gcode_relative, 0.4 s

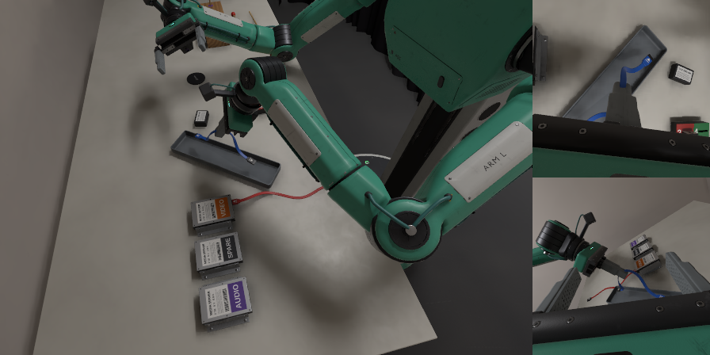R 659 -261 239, 17 98 -7, 90 -18 -39, 110. L 630 -87 130, 45 -31 -84, -27 -94 20, 0. Camera 708 423 647, -21 -53 -82, -92 39 -2

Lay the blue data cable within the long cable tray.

T2 G91 G1 X0.8 Y1.1 Z-36.9
